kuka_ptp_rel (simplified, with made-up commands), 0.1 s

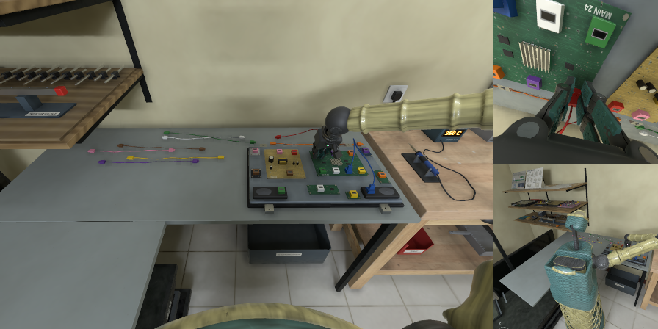R joints 132 62 31 112 -106 -51 64, 746 -457 922, 42 -11 -90, 22 98 -2, 15. Torso joints 632. Base. Head -12 42. Camera 131 -19 1487, 72 -16 -67, -21 -98 0

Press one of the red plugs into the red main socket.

GRIP(0.0)
